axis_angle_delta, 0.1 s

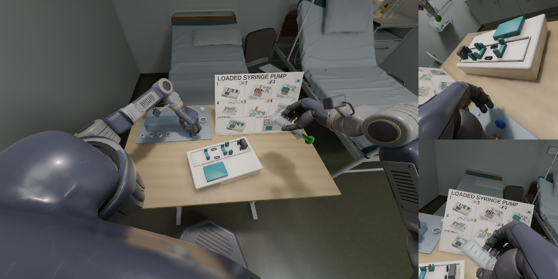R 502 -46 1138, -2 48 -88, 95 30 14, 25, tips 15 26 124, 21 66 125, 4 65 125, -12 64 122, -28 62 109. L 479 328 918, 0 0 -100, -6 100 0, 41, tips 15 -19 125, 24 -75 125, 6 -75 125, -10 -40 66, -21 -39 60. Base. Head 26 54. Camera 99 33 1495, 52 26 -81, 44 -90 0

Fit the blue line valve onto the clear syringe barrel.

right position: 0.0 0.0 0.0; gripper: 1.0; thumb: 0.1 2.8 -1.0; index: -0.1 -1.5 -0.4; middle: 0.0 -0.8 -0.3; ring: 0.1 -0.4 -0.1
left position: 0.0 0.1 -1.6; gripper: 3.2; thumb: 0.0 -0.5 0.0; index: 0.0 0.5 0.0; middle: 0.0 0.5 0.0; ring: 0.0 0.0 0.0; little: 0.0 0.0 -0.1
base: 0.0 0.0 0.0
